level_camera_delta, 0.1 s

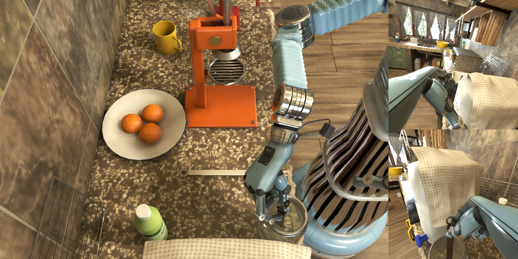R 131 765 254, 44 79 -43, -76 7 -64, 0, tips 18 73 126, 19 93 127, 7 68 66, -10 65 57, -22 62 50. L 240 569 171, -74 67 5, -2 -9 100, 108, tips 16 -23 126, 25 -155 127, 7 -155 127, -11 -156 122, -28 -156 103. Camera 983, -6 85 53, 100 7 0

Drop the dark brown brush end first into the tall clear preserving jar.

R498515499500500499500t501506498i501492498m500500500r500500500l501500500 L500500500500500500500
